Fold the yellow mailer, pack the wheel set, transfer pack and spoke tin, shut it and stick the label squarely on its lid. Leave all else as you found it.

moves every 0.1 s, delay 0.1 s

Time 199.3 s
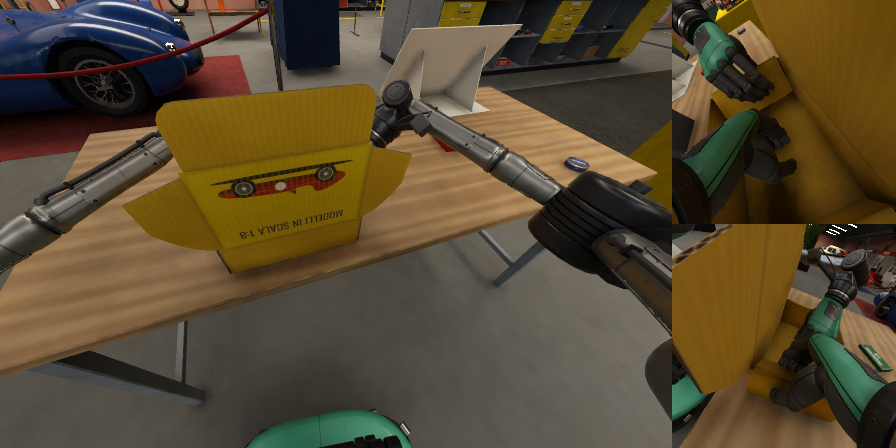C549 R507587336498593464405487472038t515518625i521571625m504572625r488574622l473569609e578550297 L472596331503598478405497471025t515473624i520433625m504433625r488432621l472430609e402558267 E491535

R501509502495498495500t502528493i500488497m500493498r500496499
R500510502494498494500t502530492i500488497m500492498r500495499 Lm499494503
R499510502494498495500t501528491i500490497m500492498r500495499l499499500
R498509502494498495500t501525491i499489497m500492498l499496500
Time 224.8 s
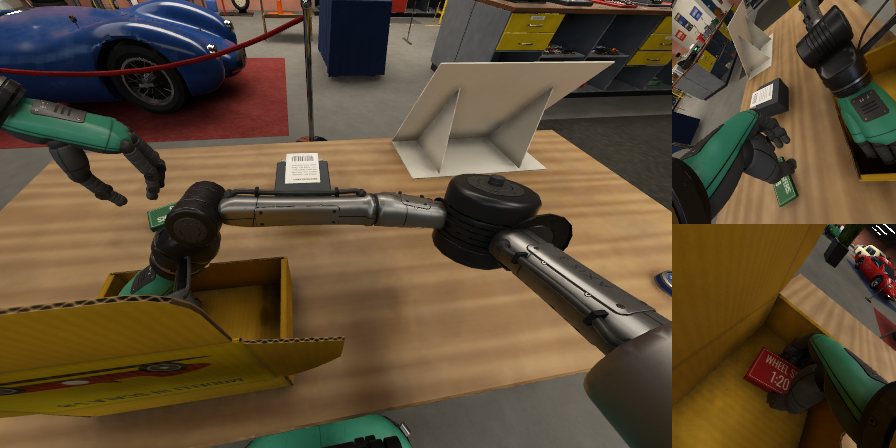C549 R442597279504599487405500469055t516511624i521581626m504581625r488580622l473579609e546553300 L426562318499600499412499453025t515473624i521433625m504433625r488433622l472430609e377542237 E491535

Rt500494500i500506500m500506500r500506500l500507500
Rt499492500i500508500m500508500r500509500l500512499
hold
hold
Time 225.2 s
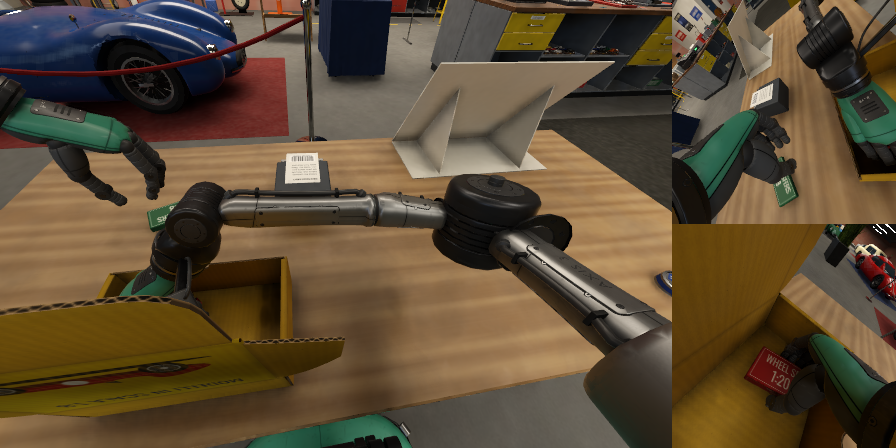C549 R443597279504599487405500470066t516506625i522587626m504587625r488587622l473588609e546553299 L426562318499600499412499453025t515473624i521433625m504433625r488433622l472430609e377542237 E491535

hold
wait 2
R500496499
R500491499
R500480500
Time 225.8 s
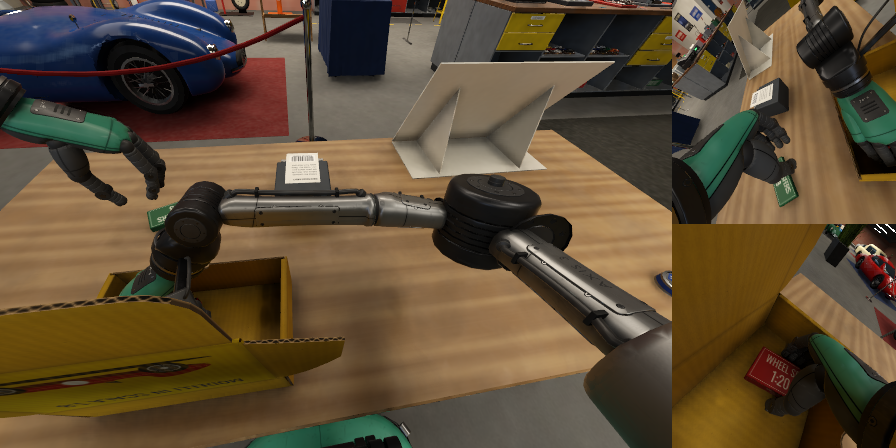C549 R443597279504599487405500470072t515503625i522590626m504590625r488590622l473592608e546553300 L426562318499600499412499453025t515473624i521433625m504433625r488433622l472430609e377542237 E491535

R500470500
R500465501
R500463503e496481504
R499461505e496479504
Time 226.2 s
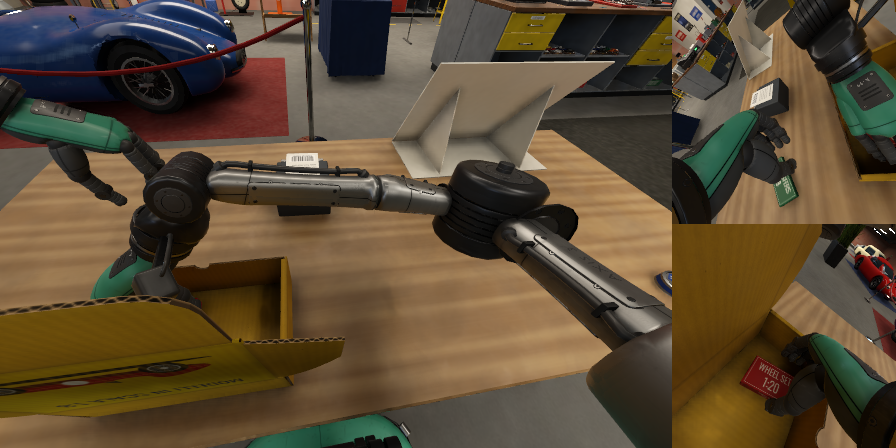C549 R443586279504599487405500470072t515503625i522590626m504590625r488590622l473592608e545548301 L426562318499600499412499453025t515473624i521433625m504433625r488433622l472430609e377542237 E491535

R499463506
R499477504
R500492501
hold
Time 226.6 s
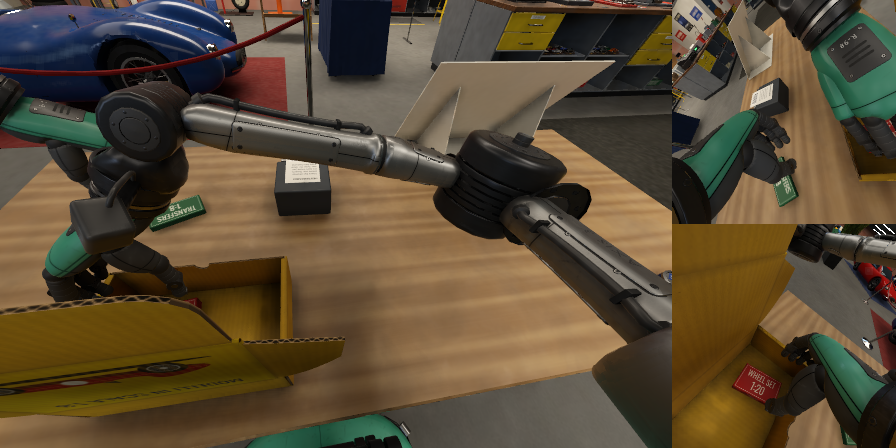C549 R442571281504599487405500470072t515503625i522590626m504590625r488590622l473592608e544541302 L426562318499600499412499453025t515473624i521433625m504433625r488433622l472430609e377542237 E491535

hold
R500500500
hold
Re498507498
Re494521495
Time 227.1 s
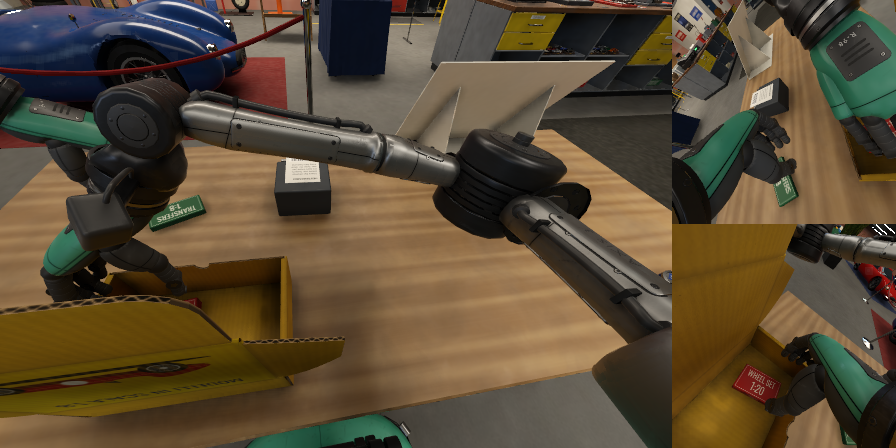C549 R442571281504599487405500470072t515503625i522590626m504590625r488590622l473592608e544541302 L426562318499600499412499453025t515473624i521433625m504433625r488433622l472430609e377542237 E491535

Re490531492
R500500499e488534489
Re486533487
Re485531485
